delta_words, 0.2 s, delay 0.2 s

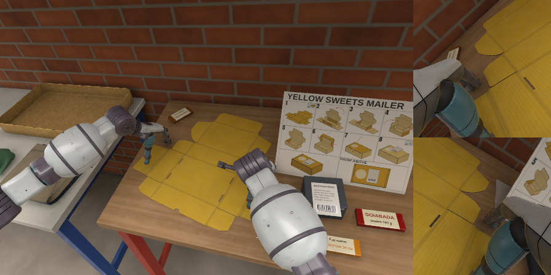R 82 807 549, -6 99 -9, 51 11 85, 119, tips 21 -14 152, 30 130 154, 6 130 154. L -308 808 781, -6 99 -9, -50 -11 -86, 119, tips 22 14 152, 30 -130 154, 6 -129 154. Base. Camera 835, -9 69 71, 99 12 0

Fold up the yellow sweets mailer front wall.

R down 7 tipaway 0t500500500i500500500m500500500 L left 1 down 12 near 1 tipnear 1m500499501 B500500500
